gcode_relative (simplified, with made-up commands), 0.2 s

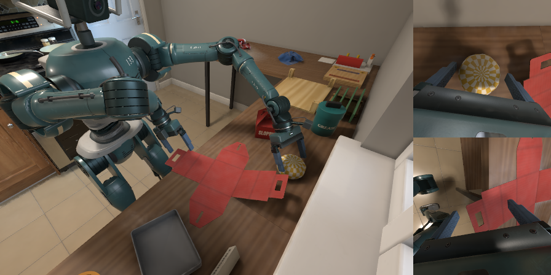R 278 71 30, 49 4 -87, 87 8 49, 110. L 685 213 50, 51 -25 -82, -43 -90 1, 110. Base. Camera 679 -354 583, -41 64 -65, 85 53 -2

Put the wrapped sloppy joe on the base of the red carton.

T2 G91 G1 X2.8 Y-0.6 Z-13.6
